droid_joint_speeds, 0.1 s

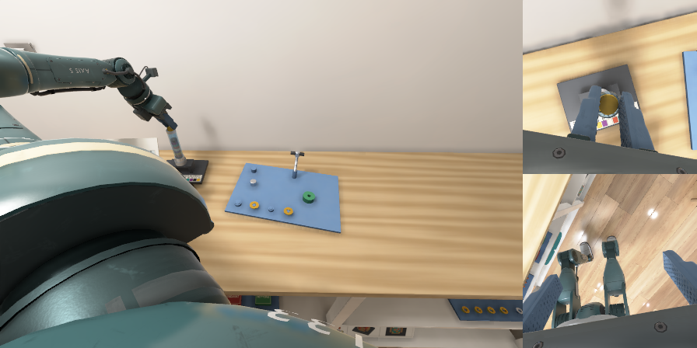R joints 135 46 -106 109 -55 97 -119, 372 -188 396, 0 0 -100, 0 -100 0, 110. L joints 45 112 -69 80 -60 46 -21, 311 722 206, 45 13 -88, 29 -96 1, 21. Torso joints 401. Base. Head 46 42. Camera 87 60 555, 52 54 -67, 72 -69 0

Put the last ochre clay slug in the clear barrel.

[0.00, 0.00, 0.00, 0.00, 0.00, 0.00, 0.00, 0.00, 0.00, 0.00, 0.00, 0.00, 0.00, 0.00, 0.00, 0.89, 0.000, 0.000, 0.000, 0.00, 0.00, 0.00]
